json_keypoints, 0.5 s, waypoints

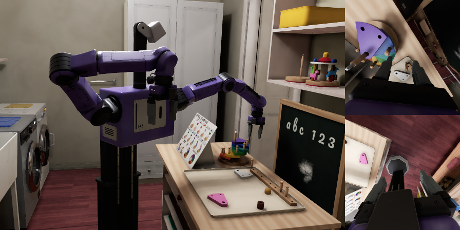R 386 -174 1259, 0 0 -100, 0 -100 0, 94. L 240 784 992, 1 -8 -100, 99 13 0, 54. Base. Camera 1171 -948 1505, -67 71 -21, 72 69 3
{"right": {"points": [385.7, -173.8, 1378.7, 385.7, -117.0, 1258.6, 385.9, -231.0, 1258.7]}, "left": {"points": [239.3, 793.1, 1111.8, 277.0, 788.8, 992.2, 203.9, 779.0, 992.2]}, "base": [0.0, 0.0, 0.000]}

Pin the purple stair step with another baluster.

{"right": {"points": [385.6, -174.9, 1378.6, 385.5, -117.8, 1258.6, 385.7, -231.8, 1258.6]}, "left": {"points": [292.6, 691.2, 1085.1, 320.0, 692.2, 965.0, 264.8, 683.8, 965.3]}, "base": [-0.1, 0.0, 0.000]}
